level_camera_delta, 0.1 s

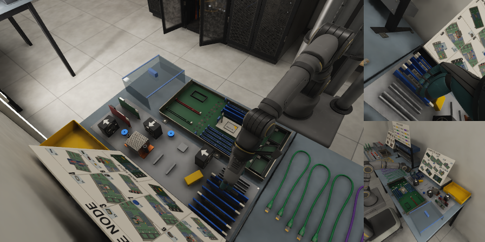R 114 632 208, -2 100 -3, -63 -3 -77, 10, tips 13 28 104, 18 51 105, 3 50 105. Base. Camera 684, -4 81 58, 100 5 0

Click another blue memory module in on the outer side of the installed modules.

R501502500500500500501t500500500i500500500m500500500 B500500500
